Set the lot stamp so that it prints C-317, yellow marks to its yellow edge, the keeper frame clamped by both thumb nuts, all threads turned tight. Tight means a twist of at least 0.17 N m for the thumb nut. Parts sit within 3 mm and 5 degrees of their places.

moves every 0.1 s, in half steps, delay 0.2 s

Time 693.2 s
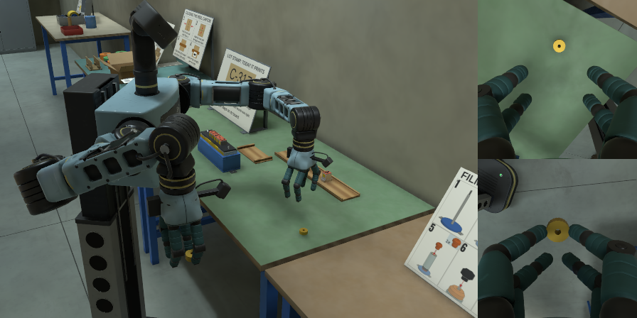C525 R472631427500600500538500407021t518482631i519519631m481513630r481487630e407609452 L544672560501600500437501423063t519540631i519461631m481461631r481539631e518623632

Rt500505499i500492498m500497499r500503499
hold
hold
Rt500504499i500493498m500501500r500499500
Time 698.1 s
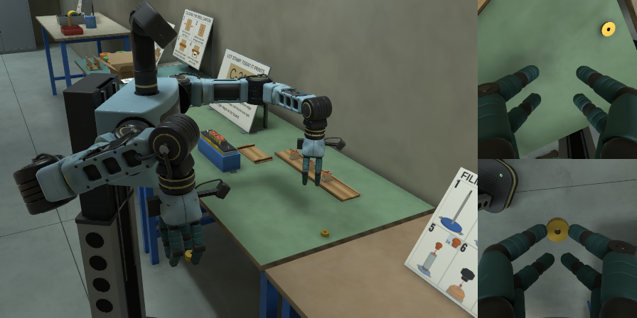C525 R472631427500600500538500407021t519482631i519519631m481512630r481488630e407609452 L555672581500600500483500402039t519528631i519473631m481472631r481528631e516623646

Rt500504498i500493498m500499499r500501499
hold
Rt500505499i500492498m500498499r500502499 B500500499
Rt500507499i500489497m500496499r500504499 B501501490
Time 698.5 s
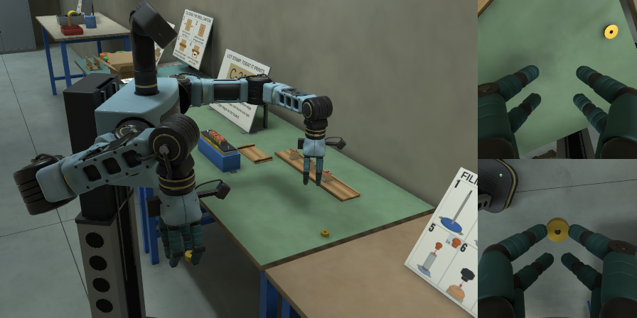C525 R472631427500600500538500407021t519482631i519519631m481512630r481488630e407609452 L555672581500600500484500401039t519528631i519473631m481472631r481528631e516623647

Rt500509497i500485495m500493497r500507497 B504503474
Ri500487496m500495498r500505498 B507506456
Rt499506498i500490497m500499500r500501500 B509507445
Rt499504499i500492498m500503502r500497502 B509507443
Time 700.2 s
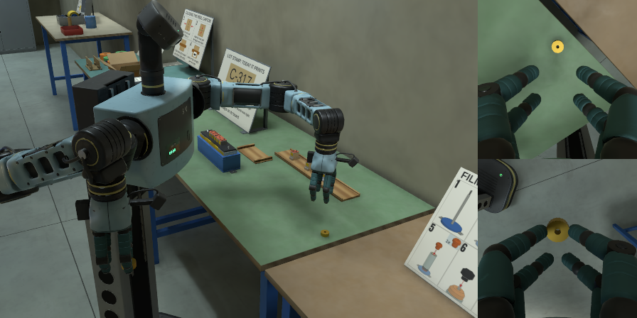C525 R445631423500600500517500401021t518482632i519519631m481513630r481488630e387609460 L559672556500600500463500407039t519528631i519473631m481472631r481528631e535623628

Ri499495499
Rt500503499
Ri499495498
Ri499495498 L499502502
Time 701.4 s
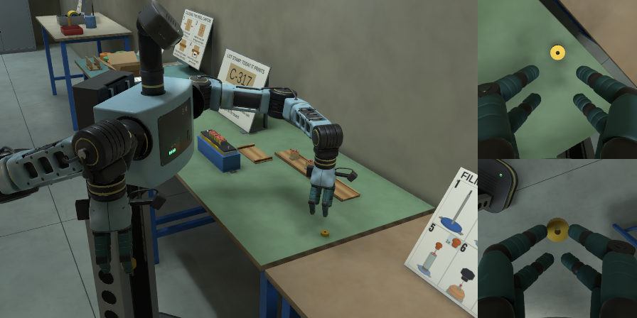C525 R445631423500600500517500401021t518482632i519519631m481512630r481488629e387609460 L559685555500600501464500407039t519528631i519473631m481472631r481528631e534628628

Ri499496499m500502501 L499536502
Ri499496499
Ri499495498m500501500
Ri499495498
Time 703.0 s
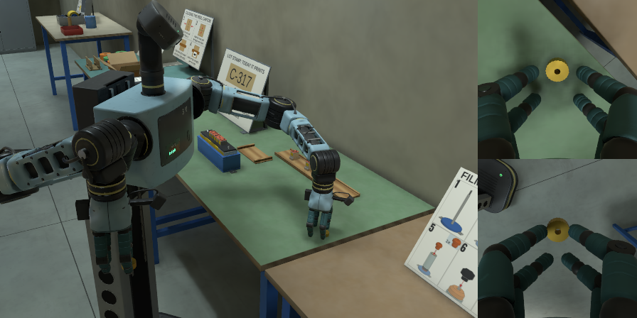C525 R445631423500600500517500401021t518482631i519519632m481513630r481487630e387609460 L559703556500600500463500407039t519528631i519473631m481472631r481528631e533636627

Ri499494498m500499500r500501500
Ri499493498r500502499
Rt500504499i499493498m500498500
Ri498493498 Lt500493500i500507500m500507500r500493500
Ri498493499 Lt500497500i500505499m500504499r500495499
Ri498494498 Lt500489497i500518495m500518495r500482495
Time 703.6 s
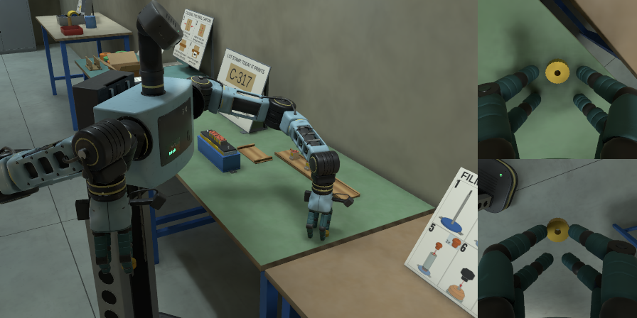C525 R445631423500600500517500401021t518482631i519519631m481513630r481488630e387609460 L559703556500600500463500407039t519528631i519473631m481472631r481528631e533637627

Ri498494498 Lt500496500i500505500m500505500r500495500
Rt501503499i498495498m500501500r500499500 Lt500497501i500503501r500497501
Ri498495499m500502500 Lt500503501i500496501m500500502r500500502
Ri499496499r500498501 Lt500493498i500512496m500510497r500490497
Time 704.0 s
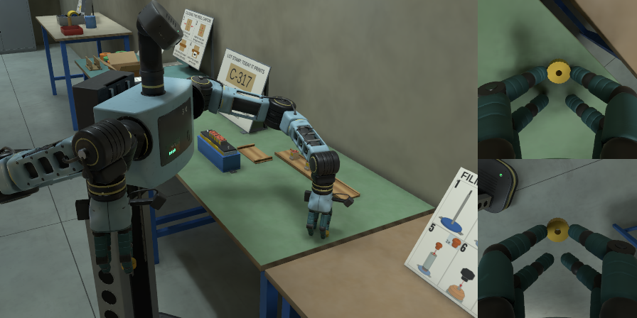C525 R445631423500600500517500401021t518482631i519519631m481512630r481488629e387609460 L559703556500600500463500407021t519520630i519483629m481484629r481516629e533637627

Rt500503499i499495499m500501500r500499501 Lt500482493i500527488m500526488r500474488
R500498506500498500500t500504499i499493498m500499500r500501500 Lt500476489i500535481m500532481r500468481
R506498515500492500500i499492497m500498499r500502499e499492502 L497496505t500479491i500530484m500522487r500478487
R514498529500482500500i499492497e497484505 L496492507t500480492i500528486m500517491r500483491
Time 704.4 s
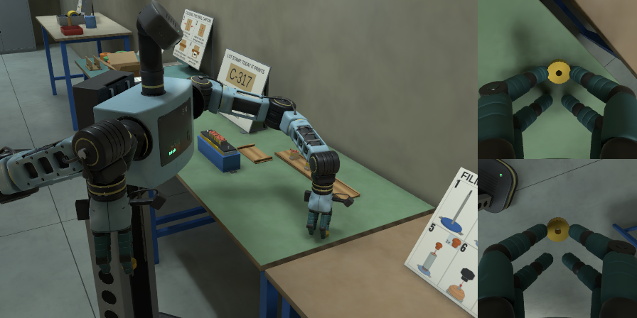C525 R445631423500600500517500401021t519482631i519519631m481513630r481487630e387609460 L559703556500600500463500407019t519519630i519484630m481491628r481508628e533637627

R532498555500462500500i499493498e496470509 L495486514500498500500t500483494i500526488m500514493r500486493
R552496581500442500500i499494498e499460511 L493480519t500484494i500524489m500513494r500487494
R572498609500422500500e512456505 L490472525500496500500t500486495i500523490m500511495r500489494
R586498630500410500500e523450502 L486466531500496500500t500487496i500521491m500509496r500491496
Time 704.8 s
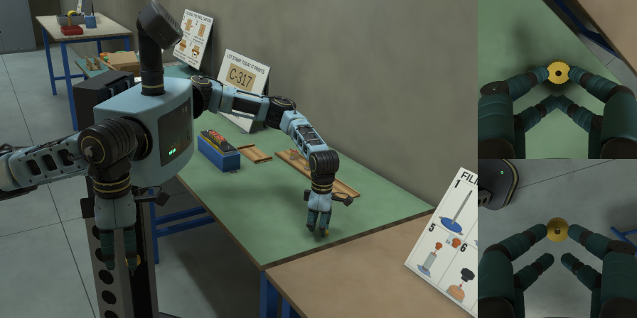C525 R447631426500600500525500403020t519482632i519518631m481512629r481488629e386607461 L558703556500600500464500407018t519518630i519484630m481494627r481505627e533636628

R597500641501400498500i499493498e538446496 L483460538500494500500t500488496i500520492m500508496r500492496
R603500648502396499500i499493498r500501500e556442491 L481454545500492500500t500489497i500518493m500507497r500494497
R608500651504394499500t499505498i499493498m500499500e575442486 L479450551500490500500t500490497i500517494m500505498r500495498
R611500652504394499500i499493498e590432489 L475448559500490500500t500491497i500516494m500504498r500496498
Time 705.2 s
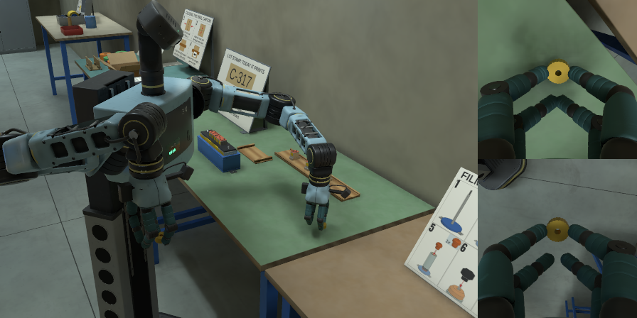C525 R459631443499600499564499423021t519482632i519519631m481511629r481488629e389599462 L557698560500600500466500406018t519518630i519484630m481494627r481505627e533634633

R617500654504394499500i499493498 L472448564501488502500t500491497i500515494m500503498r500497498
R622500655505394496500 L471448568501488502500t500492498i500514495m500503499r500498499
R627500658505394496500i499492498r500501500 L470448571501488502500i500513495m500502499
R630504661505392496500i499492498m500499500e651428535 L470448571501488502500r500498499
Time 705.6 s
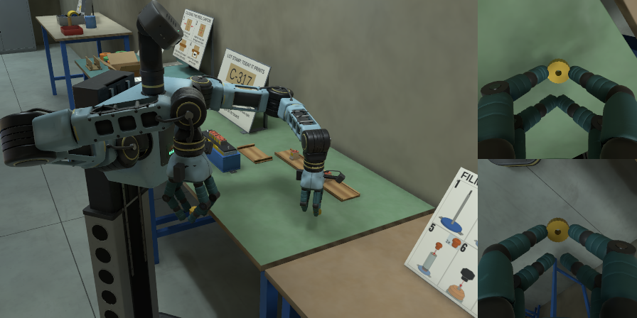C525 R476631465499600498595501468020t518483631i519519631m481511629r481489629e401588461 L553690568501600499471499404019t519519630i519483631m481493627r481506627e532631642

R634514662506392498500i499492498e671464525 L470448571501488502500i500512495m500502499
R637530663506392498500i499492498e689506516 L470450571502488501500t500493498i500512496m500501500r500499500
R639554663506392498500e702538517 L471450566502488501500i500511496
R633574656506398498500i499493498m500501500r500499500e700574519 L471456562502488501500
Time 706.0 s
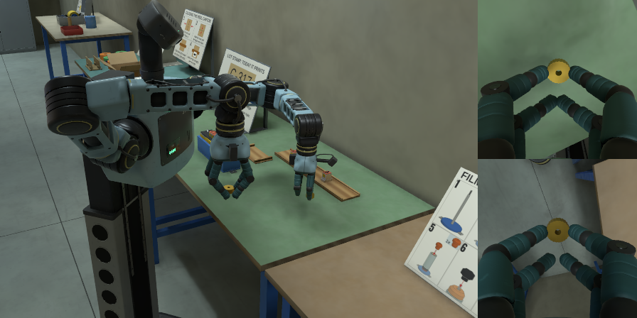C525 R496631489499600498597502523020t518483631i519519631m481510629r481490629e424574466 L549683579500600499477499403019t519519631i519483631m481493627r481506628e529628653

R609576632507414496500t500504499i499493498e682624506 L478466548t500494498m500501500r500500499
R573558592507440496500t501503499i499494498m500502500r500498500e637644491 L483476536501494502500i500510497m500500499
R539534549i499494498e581616486 L486482525501496502500m500499500r500501500
Ri499493498 L488486518500496500500
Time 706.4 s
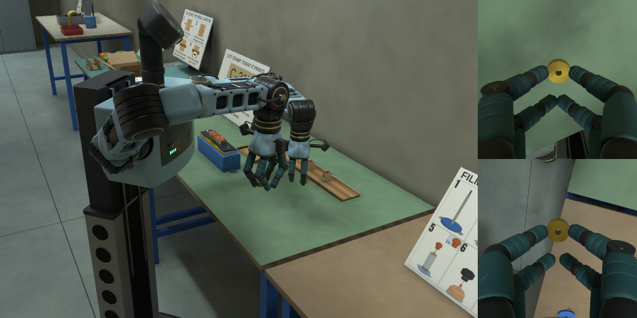C525 R516640512498600497571503570020t518483631i519519631m481510629r481490629e455582470 L545676589501600500483500401019t519519631i519483631m481493628r481507628e525625663

Rt500505499i499491497m500499500r500501500 L488486516t500493498i500512496m500501500r500498500
Rt500507498i499489496m500496499r500504499 L489490513t500492498i500513495m500503499r500497499
Ri499489496 L494494510501498502500
R500500500i499490497 Lt500493498m500502499
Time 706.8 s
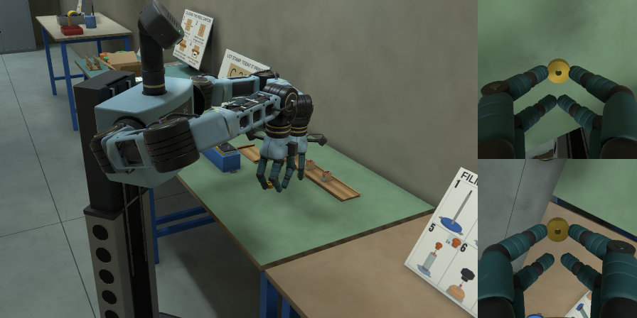C525 R522644518499600500561500579020t519482631i519519631m481511629r481488629e464596468 L543673592500600499485499401020t519519631i519483631m481492628r481508628e523624666

Rt500506498i499491497m500499500r500501500 Li500511496m500501500r500499500
Rt500505499i499493498m500502501r500498501 Lt500494498m500500499
Rt500504499i499494498m500503501r500497501 Li500510496m500499500r500501500
Rt499503499i499494498m500504501r500496501
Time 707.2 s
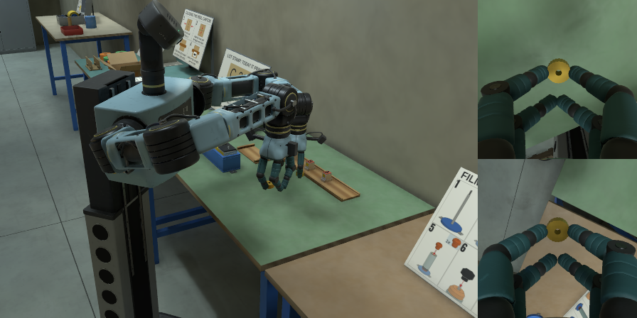C525 R522644518500600500561500579020t519483631i519518631m481508628r481492628e464596468 L543673593499600499486499401019t519519631i519483631m481493628r481507628e522624667

Ri499495499m500504501r500496501
Rt500503499i499496499 Li500511496m500501500r500499500
R496500499t500504499i499494498m500501500r500499500 L497498497t500493497m500502499r500498499
R495500497t500505498i499491497m500498499r500502499 Lt500492497i500512495m500503499r500497499
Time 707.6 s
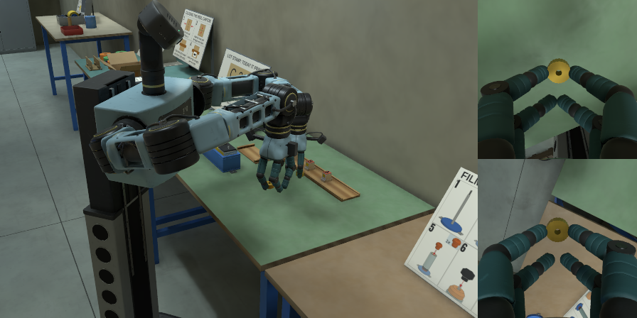C525 R522644518500600500561500579021t519482631i519519631m481511629r481489629e464596468 L543673593499600500486500401020t519519631i519483631m481492628r481508628e522624667

Rt500506498i499490497m500496499r500504499
Ri499490497 L496498499499500498500t500492498i500514495m500504499r500496499
Rt500506498i499489496m500496499r500504499 Lt500491497i500515494r500496498
Ri499490496m500498499r500502499 Lm500504498
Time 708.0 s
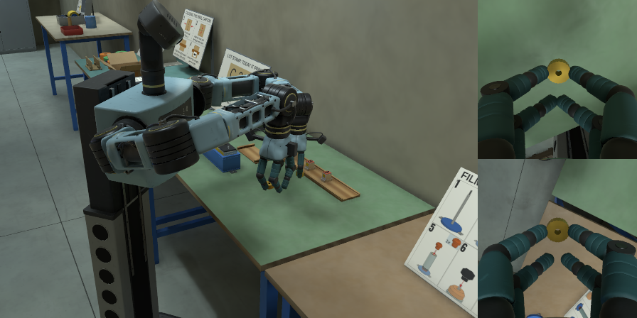C525 R522645518500600500561500579020t519483631i519519631m481511629r481489629e464596467 L543673593499600500486500401019t519519630i519483631m481493627r481507628e522624667

Rt500505499i499491497m500499500r500500499
Ri499492498m500502501r500498501 Lt500492498i500514495m500503499r500497499 B500500501
Rt500504499i499493498 B496503507
Ri499493498m500503501r500498501 B489509518
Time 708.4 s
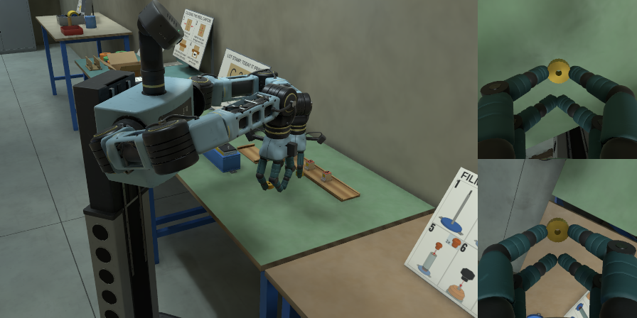C525 R521645518500600500561500579020t519483631i519518631m481508628r481492628e464596467 L543673593500600499486499401019t519519630i519484631m481493627r481506627e522624667

Ri499494498r500498501 B481515532
Rt500503499i499494499m500503501r500497501 Li500512496m500502499r500498499 B474521545
Ri499495499 Lt500492498 B468526556
Ri499495498 Li500511496m500501499r500499499 B462529564
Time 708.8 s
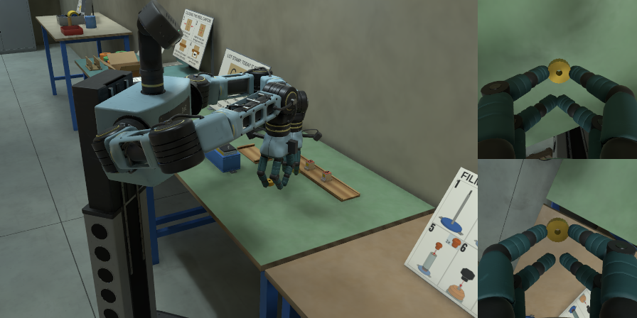C525 R522645526500600501557499582020t519482631i519519631m481510629r481490629e467596474 L539673602500600500491500400019t519519631i519484630m481493628r481506628e515624676

Ri499494498 Lt500493498 B458531571
Ri499494498 L498498499i500511496m500500499r500499500 B455533576
Rt500504499i499493498m500499500r500501500 Lt500494498i500510496m500499500r500500501 B454534578
Ri499493498m500499499 B454534577
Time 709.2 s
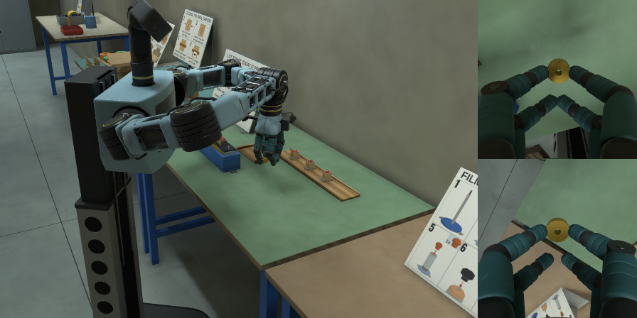C525 R519645561500600500541500591021t519482631i519519631m481512630r481488630e475596499 L522673639500600499509499400019t519519631i519484631m481493628r481507628e485624706

Ri499493498r500502499 Li500511496m500501500r500499499 B457533574
Ri499493498 B460530568
Ri499493498 B465527559
B471523549
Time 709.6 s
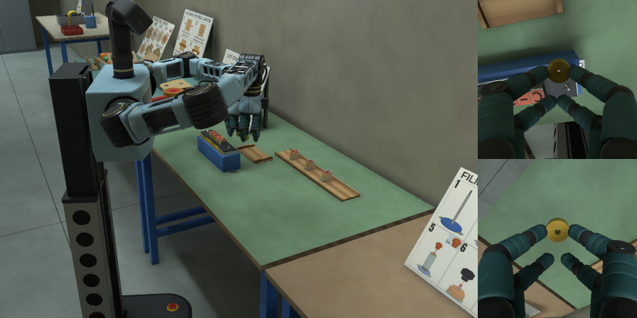C525 R507644602500600500519500598021t519482631i519519631m481511629r481488630e478596531 L492673679500600499531499405020t519519631i519484631m481492628r481507628e441624735

Rt500505499i499492498m500499500 Lt500493498i500512496m500502500 B479517537
Ri499492498 B486511525
Ri499492498
Ri499493497
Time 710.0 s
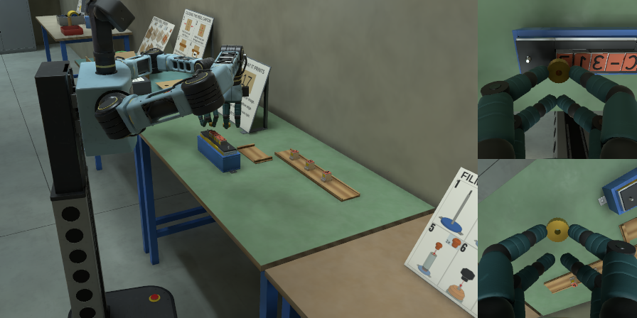C525 R493644627500600500504500600020t519482631i519519631m481511629r481489629e476597552 L468673701501600499545499411019t519519631i519484631m481492628r481507627e410624749

Rt500504499i499494498m500501501r500499501
Rt500503499i499495499m500503501r500498501
Ri499496499r500497501 Li500510496m500500499
Rt500502499i499496499m500503501
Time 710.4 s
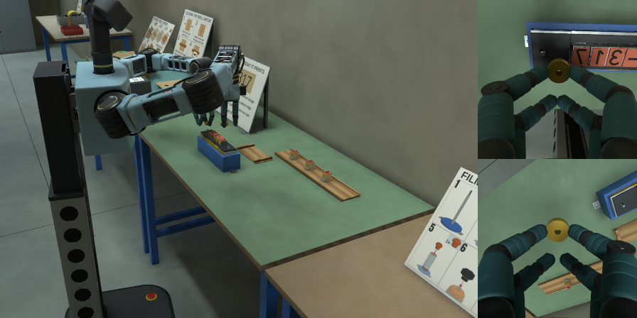C525 R493645629500600500502500600020t519482632i519519631m481511629r481489629e476597555 L466673702500600500547500412019t519519631i519484631m481493628r481507628e406624750

Ri499496499r500497501
Ri499495499r500499500
Rt500504499i499493498m500498499r500502499 Li500512496m500502500
Rt500505499i499492498m500497499r500504499 Lt500492497i500512495m500502499r500498499
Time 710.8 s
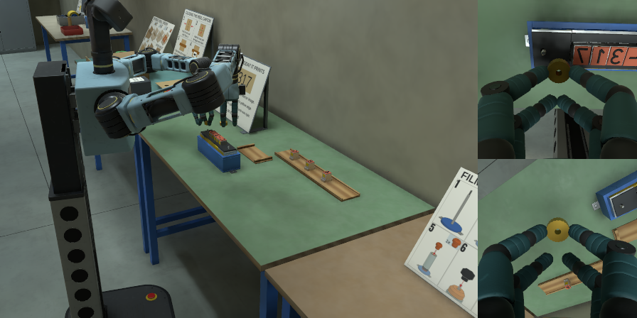C525 R492644630500600500502500600021t519482631i519519631m481514630r481487630e476596555 L465673703501600499547499412019t519519631i519484631m481492628r481507627e405624750

Rt500505498i499492497m500496498 Li500513495m500503499
Ri499492497m500497499 Lm500502499
Rt500504499i499493498m500499500r500500499 Lt500492498m500502499r500497499
Ri499493498m500501500r500499500 Li500514495m500503499
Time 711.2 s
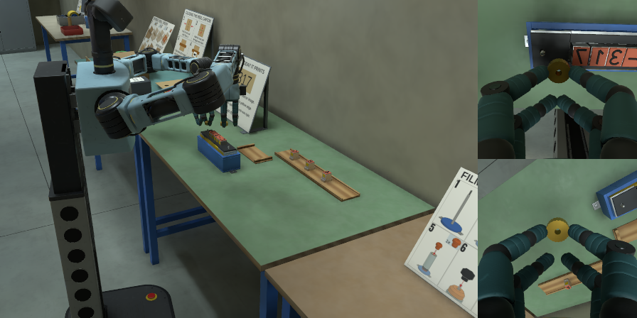C525 R492645629500600500502500600020t519482631i519519631m481512629r481489629e476596555 L465673703500600500547499412019t519519631i519484631m481493627r481507627e405624750

Rt500505499i499492498m500500501r500500499 Lr500496499
R501498496i499493498 Lr500497499
R505498486500502500500i499493498r500500501 Li500513495r500498499
R513496472500506500500t500504499i499493498m500501500r500499501e491492482 Li500512495m500502499
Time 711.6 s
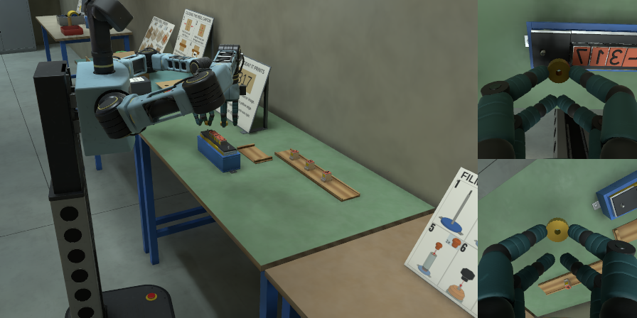C525 R492645629500600500502500600020t519482631i519519631m481511629r481489629e476596555 L465673703500600500547499412019t519519631i519484631m481493627r481506627e405624750

R522492452500510500500i499494498r500498501e485486467 Lt500493498i500511496m500501500r500499500
R531488433500514500500t500503499i499495499m500503500r500498501e475478453
R538484413500518500500t500502499i499496499r500497501e465472441 Lr500499500
R543480395500522500500i499496499e457472433 Li500510496m500501500
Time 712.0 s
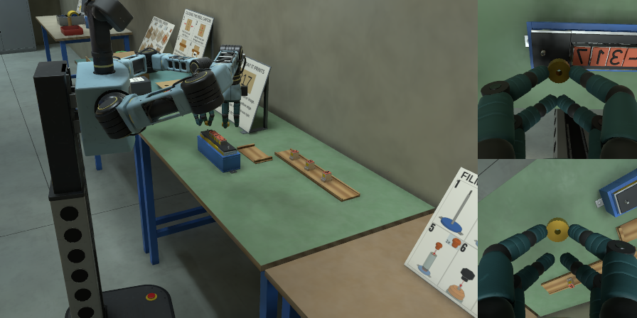C525 R494644626500600500505500600020t519482631i519519631m481511630r481489629e474596552 L465673703500600499547499412019t519519631i519484631m481493628r481506627e405624750

R544474380500524500500t500503499i499495498r500499500e449472427 Lt500494498r500500499
R540470367499528498500t500505499i499492498m500497500r500503499e441474423 Lm500500499
R534468354499532498500t500506498i499490497m500495499r500505498e433474423 Lr500501500
R526468346498534499500i499490497m500495498r500505498e427478423 Lt500493498r500499500
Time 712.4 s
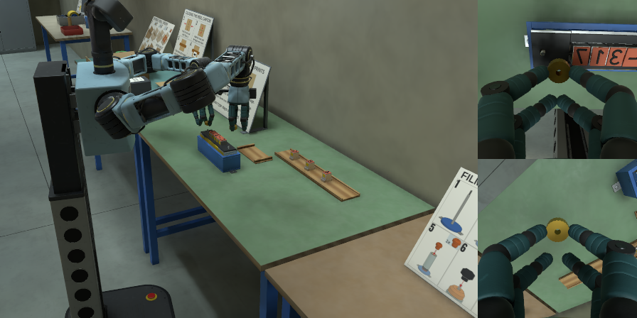C525 R501642612500600500515500599021t519482631i519519631m481513630r481486630e468592542 L465673703500600499547499412019t519519631i519484631m481492628r481507628e405624750

R516470340498536501500i499491497m500498499r500502499e421484426 Lt500492497i500512495m500503499r500497499
R505474339498538501500t500504499i499493498m500501500r500499500e420492429 Lt500491497i500514495m500504499r500496498
R493482340498538501500i499493498r500498501e417500432
R483490347498538501500i499493498m500502501e417510434
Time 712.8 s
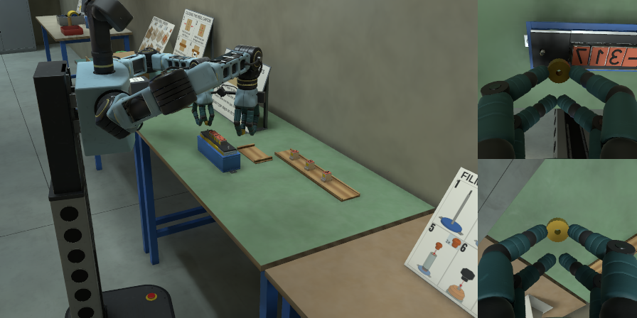C525 R506637589500600501532499595020t519483631i519519631m481509629r481491629e457588529 L465673703500600499547499412019t519519631i519484630m481492627r481507628e405624750

R473502356498534501500i499494498e419518439 Lr500497499
R464514371498532501500i499494498e424526444
R459528389496528501500t500504499i499494498m500501500r500499500e430532451
R455542411496522501500i499494498e436538457
